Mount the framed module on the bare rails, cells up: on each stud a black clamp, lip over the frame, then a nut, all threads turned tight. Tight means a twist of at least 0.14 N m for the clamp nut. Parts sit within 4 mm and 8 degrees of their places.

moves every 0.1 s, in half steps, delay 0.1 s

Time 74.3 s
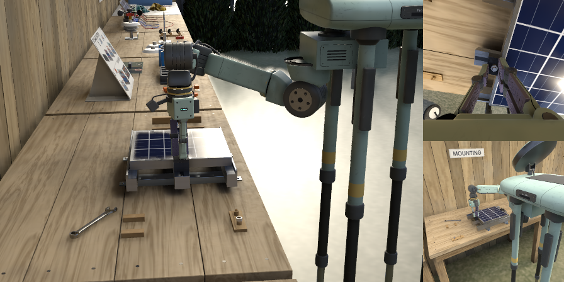C518 R476621614500600500461500592019e482577702

R500500502500382500500e503494505
R500500500500380500500
R500500502500382500500e501498502
R500500500500382500500e501498502
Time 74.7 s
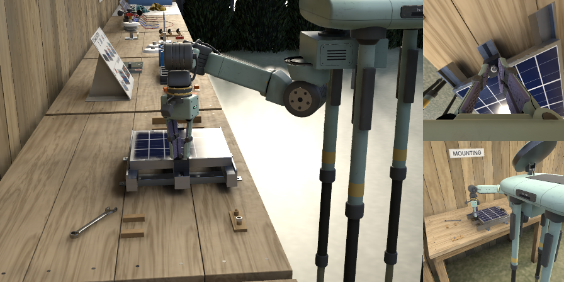C518 R476621614500600500404500529019e482577703

R500500502500382500500e501500504
R500500500500380500500e501496502
R500500500500384500500
R500500500500380500500e502496500
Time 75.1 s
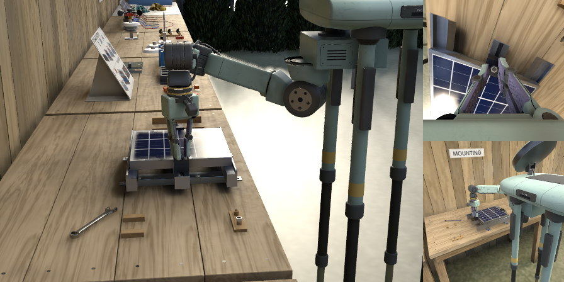C518 R476622614500600500416500446019e483577703

R500500500500382500500
R498500501500380500500e502494500
R498500500500380500500e500498500
R500500500500382500500e500496498
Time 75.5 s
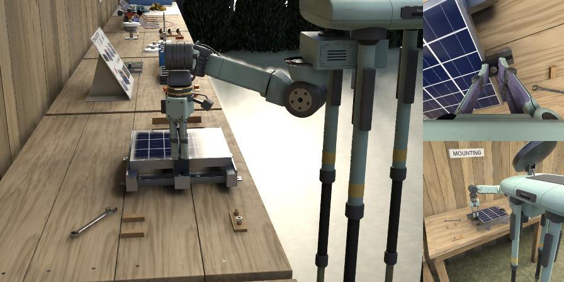C518 R476622614500600500488500401019e483577703

R500500500500382500500e500500500
R498500500500382500500
R500500500500390500481
R500502498500430500500
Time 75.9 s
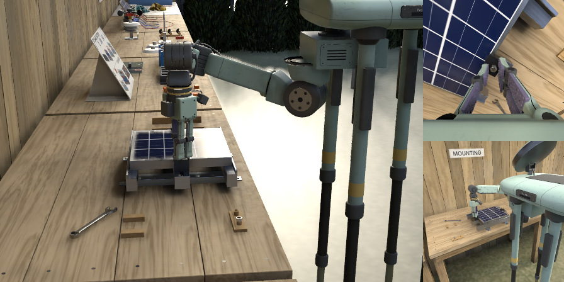C518 R476621614500600500568500427019e482578703

R500500500500472500500
hold
hold
hold
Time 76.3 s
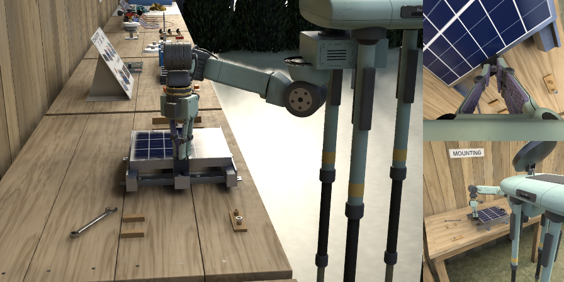C518 R476622614500600500588500452012e481581702

hold
hold
R502498499500508500500
R502498499500548500500e507476504
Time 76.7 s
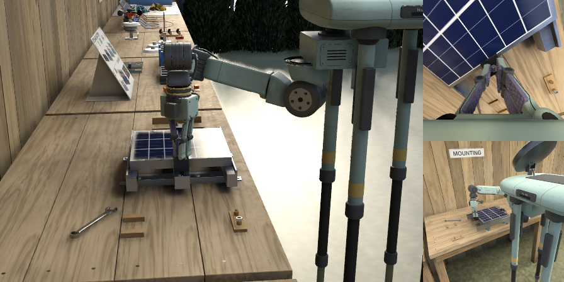C518 R476622614500600500587500451011e481581702

R502498499500592500500
R502498499500614500500
R502498499500620500500
R502498499500622500500
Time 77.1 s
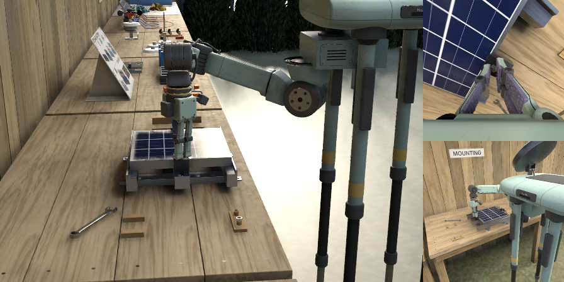C518 R476622614500600500550500413011e483575703

R502498499500622500500
R502498499500620500500e508478500
R502498499500622500500e504490501
R502498499500620500500e498506500
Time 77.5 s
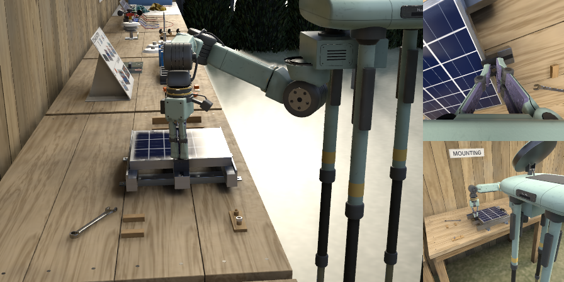C518 R476622614500600500465500406011e486568704

R502498499500620500500e500498498
R502500499500620500500e498504500
R502500499500618500500e502496500
R502500499500618500500e498504500
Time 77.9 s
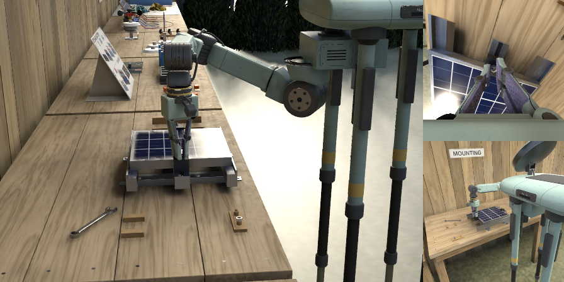C518 R476622614500600500405500468011e486569704

R500500498500618500500
R500500498500622500500e500498498
R500500498500618500500e500498498
R500500498500618500500e496508499
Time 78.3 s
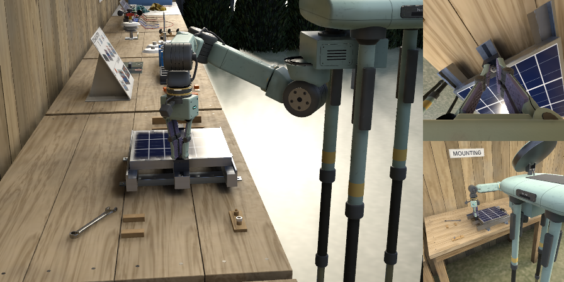C518 R476622614500600500415500552011e486568704

R500500498500620500500e499500498
R500500498500618500500e497506497
R500500498500618500500e502494499
R500500498500618500500e500498498
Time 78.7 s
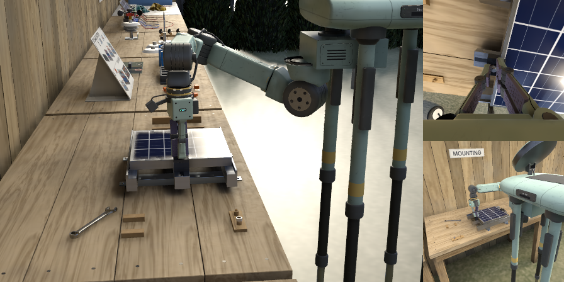C518 R476622614500600500485500599011e486568704

R500500498500620500500e502494499
R500500498500618500500e498504500
R500500498500608500500e500500500
R500500498500568500500
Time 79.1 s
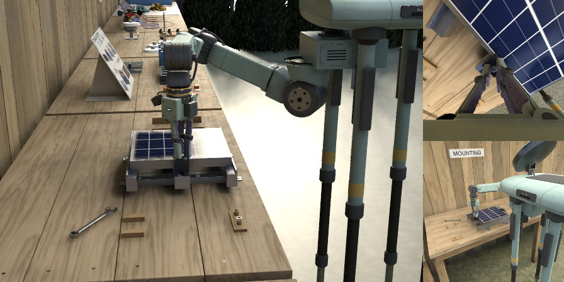C518 R476622614500600500566500575011e486568704

R500500498500528500500
hold
hold
R500498498500498500510
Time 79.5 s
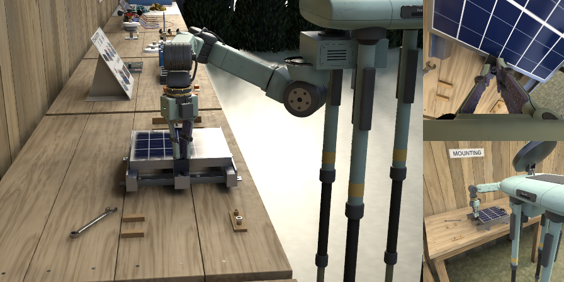C518 R476622614500600500586500551011e486567704

R500498498500498500508
hold
hold
R500500502500492500500
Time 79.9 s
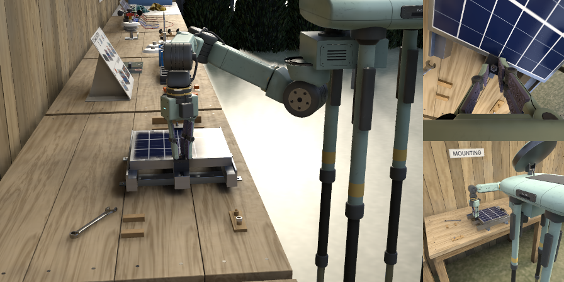C518 R476622614500600500586500552019e486567703

R502500500500452500500
R502500500500408500500
R500500500500388500500e482546497
R500500500500382500500
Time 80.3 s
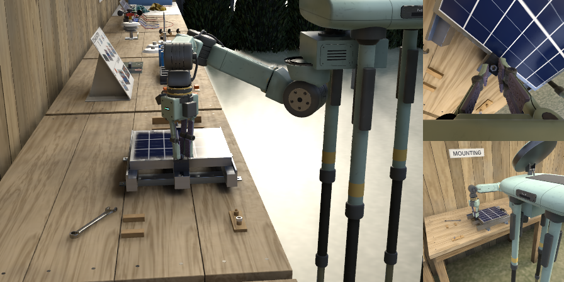C518 R476622614500600500564500577019e485570703

R500500498500380500500
R500500500500382500500e497508497
R500500500500384500500
R501500502500384500500e500498498
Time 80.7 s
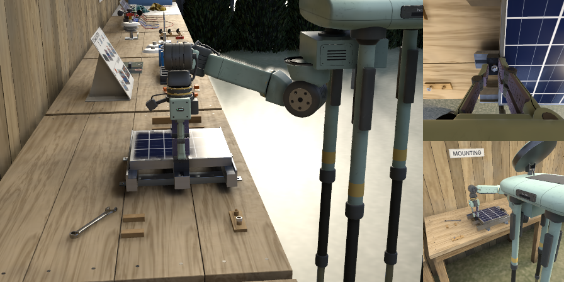C518 R476622614500600500481500598019e482577703

R500500500500382500500e500500500
R500500500500382500500e500500500
R500500500500382500500e501496502
R500500502500382500500
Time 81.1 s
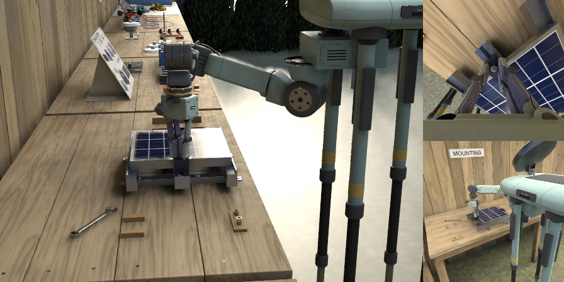C518 R476621614500600500413500549019e482578702

R500500502500382500500e503494505
R500500500498380500500
R500500500498380500500e503492503
R500500500500382500500e501496502
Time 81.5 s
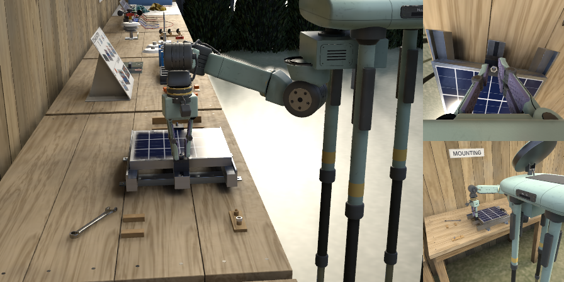C518 R476621614500600500406500465019e482578703

R500500502500382500500e500500500
R500500500500382500500e500500500
R498500500500384500500e498504500
R500500500500384500500e501496502
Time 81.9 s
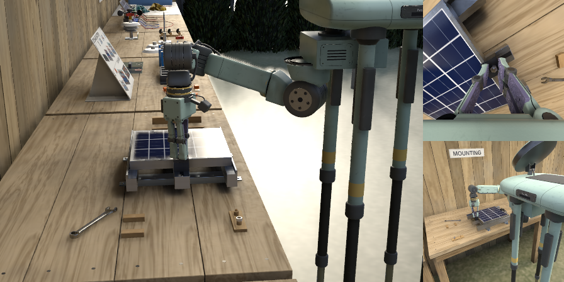C518 R476622614500600500467500406019e483577703

R500500500500382500500
R500500500500382500500e502494500
R498500500498382500500e501498502
R498500500500390500481
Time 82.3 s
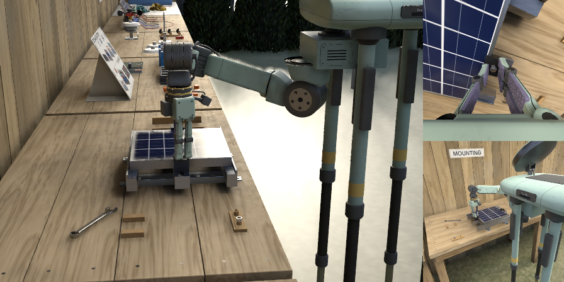C518 R476622614500600500551500414019e482577703

R500500500500428500500
R500500498500472500500
hold
hold
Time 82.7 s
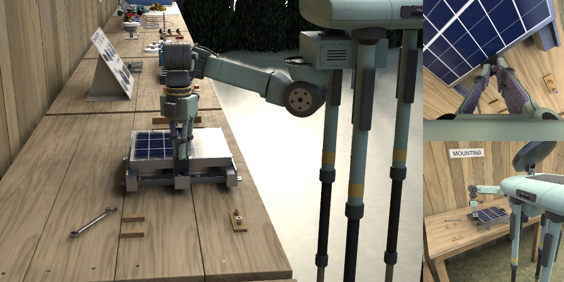C518 R476622614500600500587500451013e482580702

hold
hold
hold
R502500499500508500500
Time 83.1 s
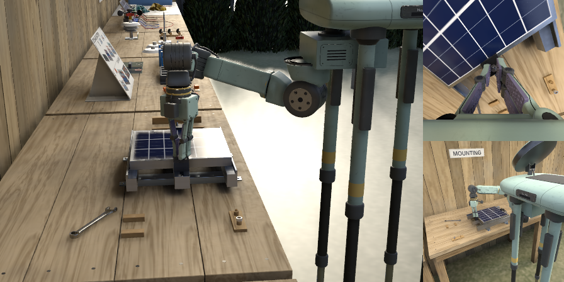C518 R476622614500600500587500451011e482579702

R502500499500548500500
R502500500500592500500
R502500500500616500500
R502500499500620500500
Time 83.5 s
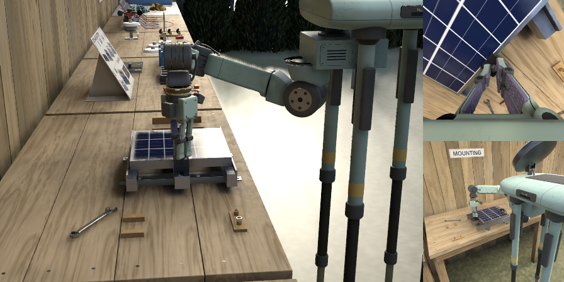C518 R476622614500600500567500426011e483577703

R502500499500618500500
R502500499500618500500
R502500499500620500500e508482502
R502500499500620500500e502494500
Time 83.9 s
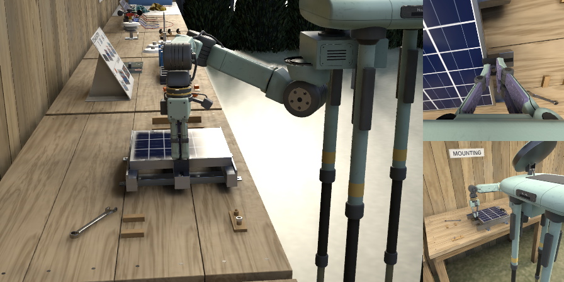C518 R476622614500600500485500401011e486568704

R502500499500618500500e498504500
R502500499500616500500e500498498
R502500499500620500500e499502498
R502500499500618500500e500498498
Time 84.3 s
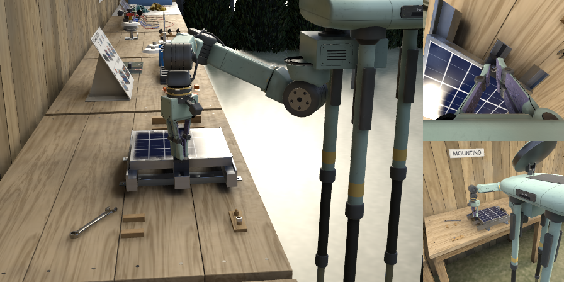C518 R476622614500600500414500448011e486568704

R501500496500620500500e499502498
R501500496500618500500e500498498
R500500498500618500500e499502498
R500500498500618500500e500498498
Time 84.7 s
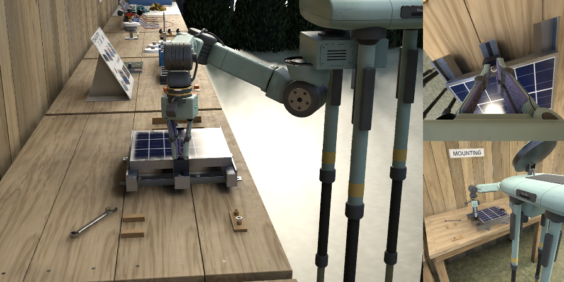C518 R476622614500600500405500532011e486568704

R500500498500618500500e499502498
R500500498500616500500e496508499
R500500498500618500500e498504500
R500500498500618500500e502494500
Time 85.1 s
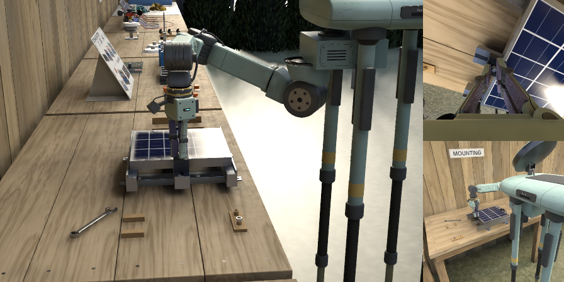C518 R476622614500600500464500593011e486568704

R500500498500620500500e500498500
R500500498500616500500e500498500
R500500498500616500500e500502502
R500500500498612500500
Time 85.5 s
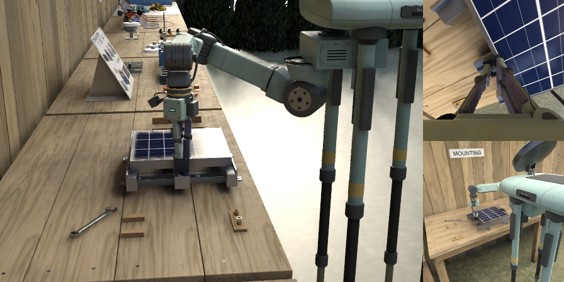C518 R476622614500600500547500588011e486568703

R500500498498572500500
R500500498500528500500
hold
hold
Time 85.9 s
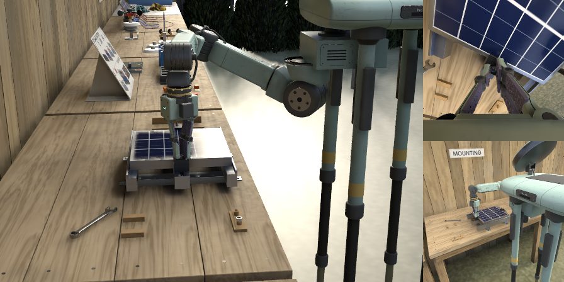C518 R476622614499600500585500553011e487565704

R500500498500504498510
R500500498500504498508
hold
hold
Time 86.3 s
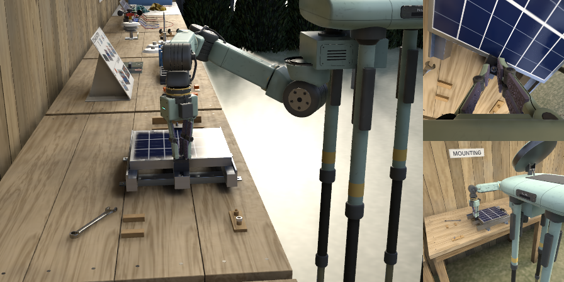C518 R476622614500600500586500551019e487565703

R500500500500492500500
R500500500500452500500e489524501
R500500500498410500500
R502500500498392500500
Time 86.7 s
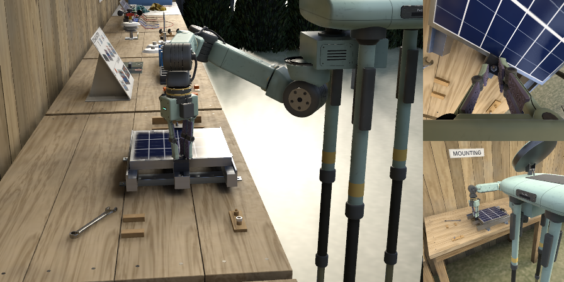C518 R476622614500600500577500563019e486567703

R502500500500386502500
R502500500500388502500
R500500500500388500500
R500500500500388500500e497510497
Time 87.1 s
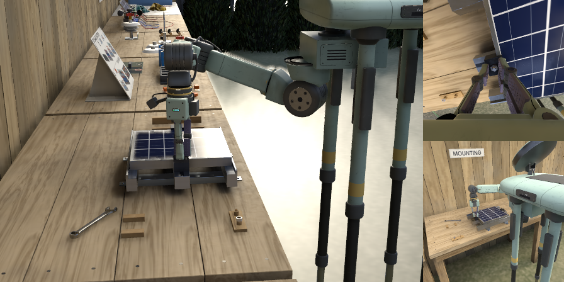C518 R476622614500600500507500600019e483575703

R500500500500384500500
R500500500500386500500e500500500
R500500500500394500481e500496498
R500500502500434500500
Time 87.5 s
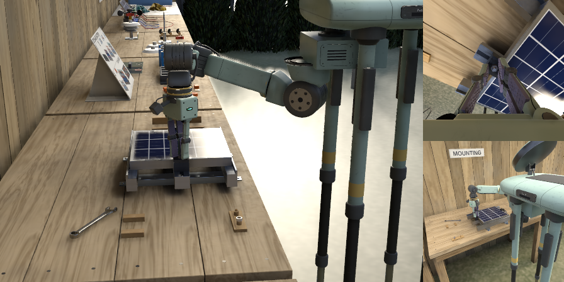C518 R476622614500600500431500572019e482578703

R500500500500474500500
R502500499
hold
hold
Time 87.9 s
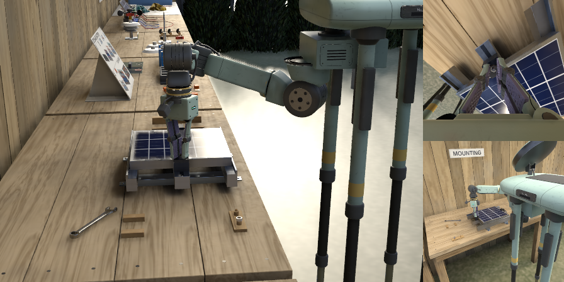C518 R476622614500600500413500549012e482578703

hold
hold
R502500499500510500500
R502500499500548500500
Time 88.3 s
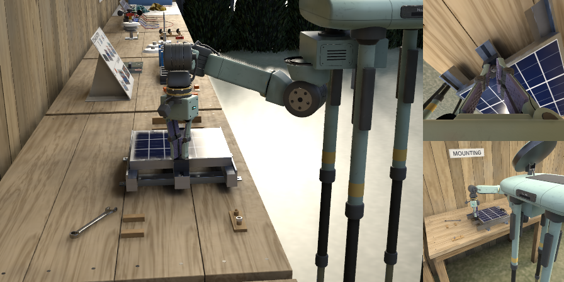C518 R476622614500600500412500548011e482578703

R500500498500590500500
R502500500500616500500
R502500500500618500500
R504500501500620498500e514464502
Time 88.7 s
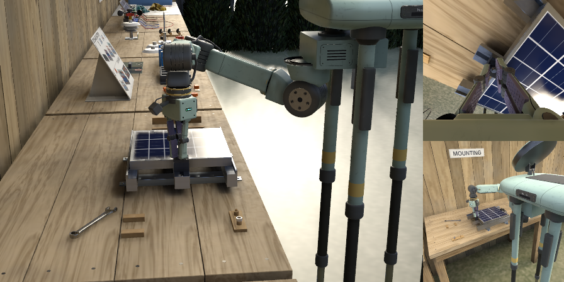C518 R475622614500600500447500585013e484572703

R504498499500618500500e504490501
R502498499500618500500e502496500
R502498500500618498500e500502500
R502498500500618500500
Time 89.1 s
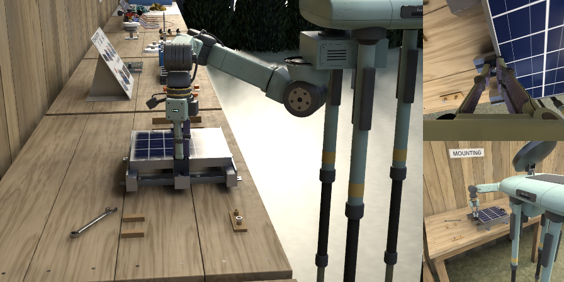C518 R476622614500600500528500596012e486568703

R500498500500610500500e510474501
R500498500500568500500
R500500498500528500500
hold
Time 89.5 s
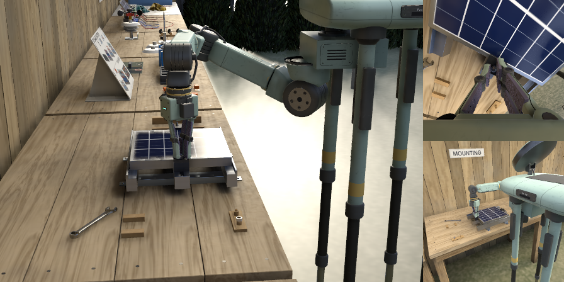C518 R476622614500600500584500554011e487565704

hold
R500498498500500500510
R500498498500500498508
hold
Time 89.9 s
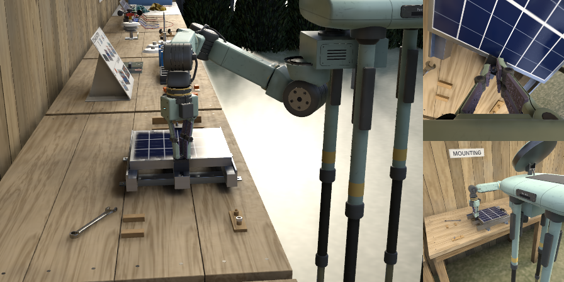C518 R476622614500600500586500552012e487564704

R502500500
R500500502500492500500
R500500500498454500500
R500500498498412500500
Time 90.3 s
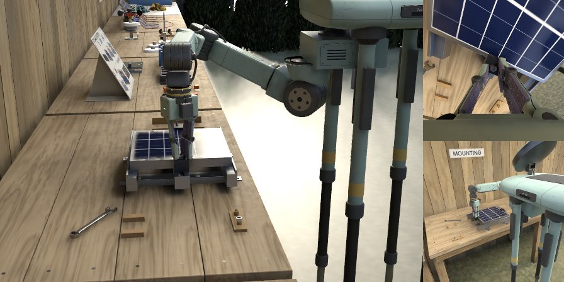C518 R476622614500600500585499553019e487565703

R500502500500390500500
R500500500500388502500
R502500500500388502500e485544496
R502500500500386500500
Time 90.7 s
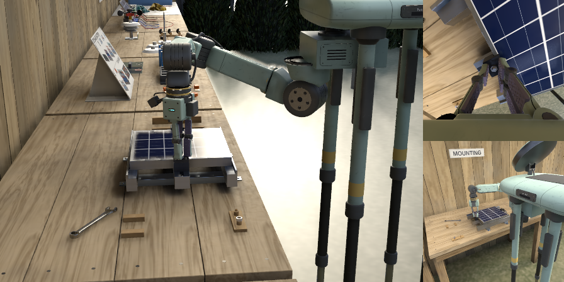C518 R476622614500600500528500596019e484572703

R500502500500386500500e493520496
R500500500500388500500e500500500
R502500500500386500500e500500500
R500500500500394500481e502494500
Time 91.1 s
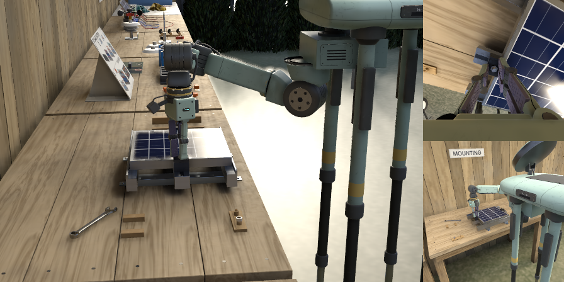C518 R476622614500600500447500585019e483577703

R500500500500432500500
hold
R500500500
R502500499500500500500
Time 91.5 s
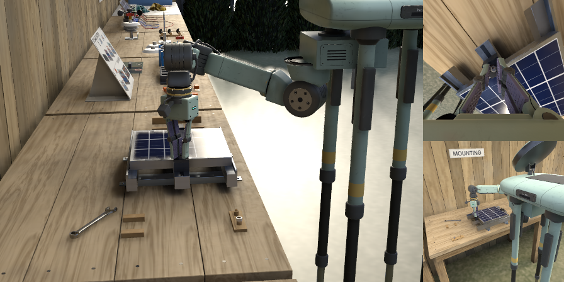C518 R476622614500600500413500549013e483577703

hold
hold
hold
R502500500498510500500
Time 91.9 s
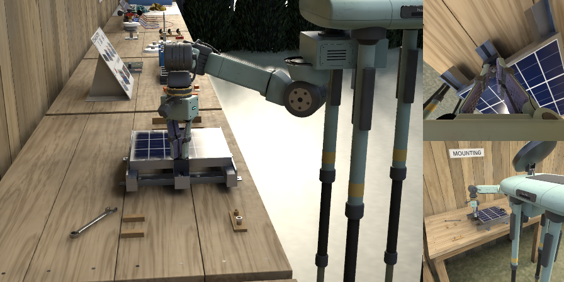C518 R476622614500600500412500548012e483576703

R502500499498548500500
R500500498500592498500
R502500500500616498500
R502500500500620500500
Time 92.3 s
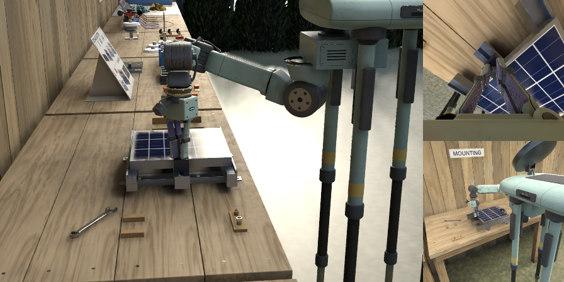C518 R476622614500600500431500572012e484574703

R504498501500618500500e508480502
R506498501500618498500e504488499
R504498499500620498500e502496500
R502498500500620500500e502496499
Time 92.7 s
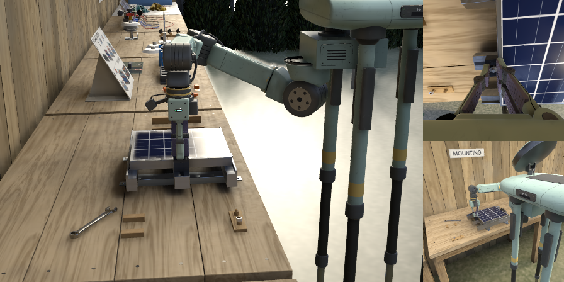C518 R476622614500600500508500600013e486568704

R502498500500618500500e499502498
R502498500500610498500e499500498
R500498500500568498500
R500498500500528500500
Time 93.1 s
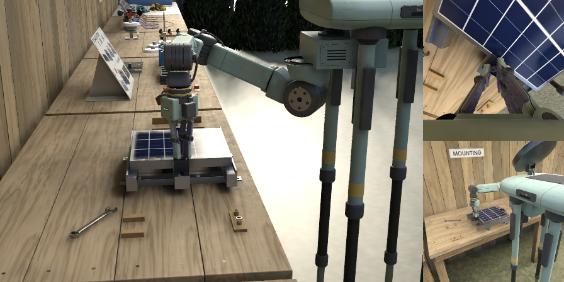C518 R476622614500600500579500562012e486568704

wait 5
R502496500
hold
hold
R502496500500502500510
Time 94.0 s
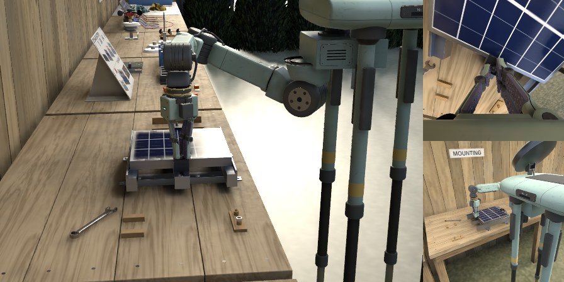C518 R476622614500600500585500552011e486568704

R502496500500502500508
hold
hold
R498502500500476498500
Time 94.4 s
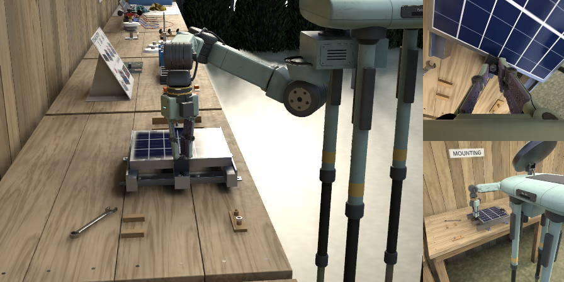C518 R476621614500600500586500552019e486567704

R500500498500430500500e487530495
R500500498500398500500
R500502500500390500500
R500500500500386500500
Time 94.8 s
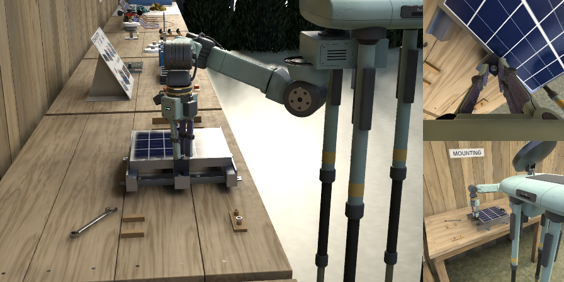C518 R476621614500600500556500583019e484572703

R502500500500388500500
R502500500500384500500e498506500
R500502500500386502500
R500500500500388502500e503492503
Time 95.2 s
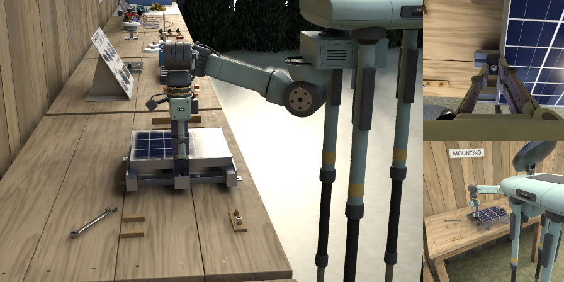C518 R476622614501600500476500597019e482577703

R500500500500386500500
R501500502500412500481
R500500500500456500500
R500500500
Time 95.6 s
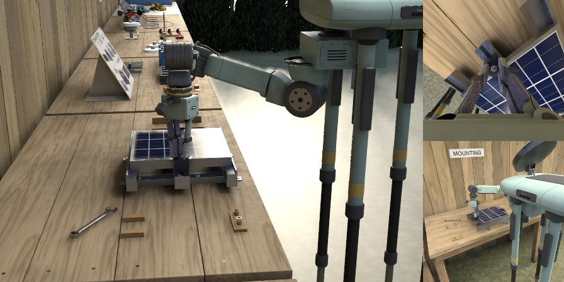C518 R476622614500600500415500553018e482579703

hold
hold
hold
hold
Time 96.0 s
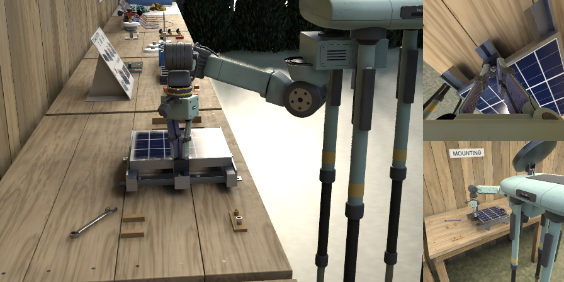C518 R476622614500600500413500549013e482579702

hold
R502498499499524498500
R502498499500570498500
R500498498500604500500
